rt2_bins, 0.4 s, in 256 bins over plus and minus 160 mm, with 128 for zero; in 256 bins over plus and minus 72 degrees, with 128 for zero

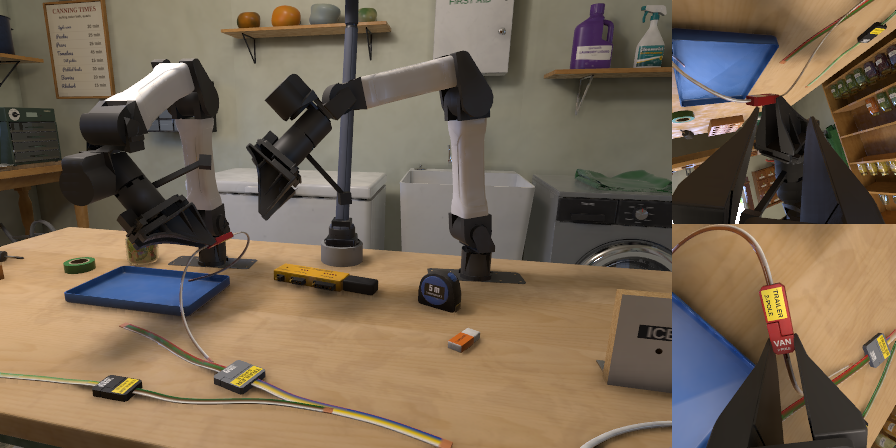R 299 -197 126, -3 61 -79, 56 67 49, 16. L 266 -99 173, 41 -60 -68, 90 18 39, 39. Camera 985 130 333, -96 -14 -24, -15 99 0

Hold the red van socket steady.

0 120 129 145 144 148 93 233 129 116 118 128 128 126 122
